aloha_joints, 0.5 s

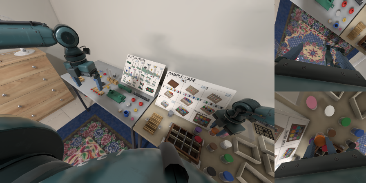R joints 80 61 -103 96 -97 70 -78, 449 -334 900, -1 0 -100, -90 -43 0, 35. L joints -26 114 32 117 111 -83 38, 373 338 1128, 0 0 -100, 0 -100 0, 110. Torso joints 472. Base. Head 16 43. Camera 109 23 1406, 71 20 -68, 28 -96 0
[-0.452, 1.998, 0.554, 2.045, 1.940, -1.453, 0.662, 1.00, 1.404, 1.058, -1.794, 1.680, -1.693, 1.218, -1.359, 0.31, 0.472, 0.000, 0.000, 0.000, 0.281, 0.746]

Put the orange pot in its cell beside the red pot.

[-0.452, 1.999, 0.555, 2.045, 1.941, -1.454, 0.663, 1.00, 1.395, 0.882, -1.836, 1.838, -1.790, 1.222, -1.003, 0.00, 0.472, 0.000, 0.000, 0.000, 0.281, 0.746]
